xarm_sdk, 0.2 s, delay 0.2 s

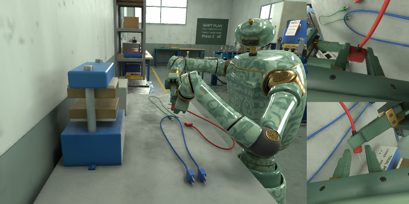R 520 104 168, 17 70 -70, 30 64 71, 30. L 506 130 151, 5 -74 -67, 31 65 -70, 33. Base. Camera 705 1002 441, -10 -95 -29, -99 10 3
right.set_servo_cartesian([520.4, 103.6, 167.5, 134.4, -5.7, 161.0])
right.set_gripper_position(230)
left.set_servo_cartesian([506.4, 130.5, 151.3, -133.6, 15.2, 169.9])
left.set_gripper_position(254)
base.move(0.0, 0.0, 0.0)

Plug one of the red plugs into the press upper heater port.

right.set_servo_cartesian([500.7, 37.8, 239.4, 136.2, -5.7, 161.6])
right.set_gripper_position(301)
left.set_servo_cartesian([509.2, 130.0, 152.2, -134.5, 15.2, 169.9])
left.set_gripper_position(179)
base.move(0.2, 0.0, 0.0)
